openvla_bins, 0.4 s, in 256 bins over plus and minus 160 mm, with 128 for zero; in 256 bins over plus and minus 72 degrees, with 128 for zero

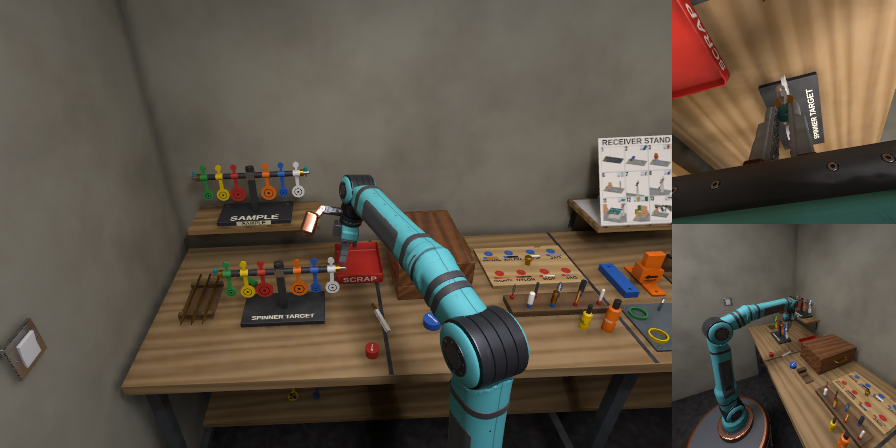R 20 96 1258, -17 84 51, -1 52 -86, 12. Base. Camera 939, -4 -86 -52

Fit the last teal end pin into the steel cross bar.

128 129 129 128 128 128 1 128 128 128
